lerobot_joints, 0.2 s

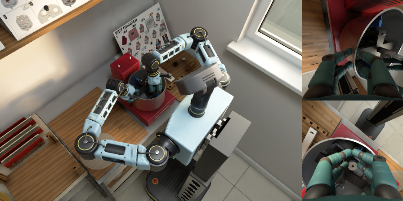R joints 96 41 -88 121 105 -99 -42, 345 -121 226, -14 -8 -99, -54 84 1, 0, tips 19 -8 127, 19 6 126, -19 18 131, -19 -17 131. L joints 92 36 -90 109 -78 65 -25, 420 -10 212, -4 -46 -89, -8 -88 46, 0, tips 19 8 131, 19 -6 130, -19 -6 130, -19 8 131. Torso joints 750. Base. Camera -91 482 1311, 32 -41 -85, -78 -63 1
{"right_j1.pos": 96.2, "right_j2.pos": 41.2, "right_j3.pos": -87.5, "right_j4.pos": 121.0, "right_j5.pos": 104.7, "right_j6.pos": -99.4, "right_j7.pos": -41.6, "right_grip.pos": 0, "right_thumb_x.pos": 18.7, "right_thumb_y.pos": -8.4, "right_thumb_z.pos": 127.4, "right_index_x.pos": 18.6, "right_index_y.pos": 5.6, "right_index_z.pos": 126.2, "right_middle_x.pos": -18.6, "right_middle_y.pos": 17.8, "right_middle_z.pos": 130.8, "right_ring_x.pos": -18.6, "right_ring_y.pos": -17.2, "right_ring_z.pos": 130.8, "left_j1.pos": 91.6, "left_j2.pos": 36.5, "left_j3.pos": -90.0, "left_j4.pos": 109.3, "left_j5.pos": -77.7, "left_j6.pos": 64.8, "left_j7.pos": -24.9, "left_grip.pos": 0, "left_thumb_x.pos": 18.8, "left_thumb_y.pos": 8.0, "left_thumb_z.pos": 131.0, "left_index_x.pos": 18.6, "left_index_y.pos": -6.3, "left_index_z.pos": 130.3, "left_middle_x.pos": -18.6, "left_middle_y.pos": -6.4, "left_middle_z.pos": 130.3, "left_ring_x.pos": -18.6, "left_ring_y.pos": 8.0, "left_ring_z.pos": 130.8, "t1.pos": 750.2, "forward.pos": 0.0, "left.pos": 0.0, "turn_left.pos": 0.0}

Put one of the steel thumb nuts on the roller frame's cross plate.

{"right_j1.pos": 95.9, "right_j2.pos": 41.0, "right_j3.pos": -87.8, "right_j4.pos": 121.1, "right_j5.pos": 104.1, "right_j6.pos": -99.1, "right_j7.pos": -41.5, "right_grip.pos": 0, "right_thumb_x.pos": 18.7, "right_thumb_y.pos": -7.4, "right_thumb_z.pos": 127.0, "right_index_x.pos": 18.6, "right_index_y.pos": 4.4, "right_index_z.pos": 125.9, "right_middle_x.pos": -18.6, "right_middle_y.pos": 1.9, "right_middle_z.pos": 124.8, "right_ring_x.pos": -18.6, "right_ring_y.pos": -1.3, "right_ring_z.pos": 124.8, "left_j1.pos": 91.6, "left_j2.pos": 36.9, "left_j3.pos": -89.8, "left_j4.pos": 109.5, "left_j5.pos": -77.4, "left_j6.pos": 64.8, "left_j7.pos": -25.2, "left_grip.pos": 0, "left_thumb_x.pos": 18.9, "left_thumb_y.pos": -7.8, "left_thumb_z.pos": 123.3, "left_index_x.pos": 18.6, "left_index_y.pos": 13.8, "left_index_z.pos": 118.4, "left_middle_x.pos": -18.6, "left_middle_y.pos": 12.8, "left_middle_z.pos": 120.1, "left_ring_x.pos": -18.6, "left_ring_y.pos": -16.9, "left_ring_z.pos": 114.8, "t1.pos": 750.3, "forward.pos": 0.0, "left.pos": 0.0, "turn_left.pos": 0.0}
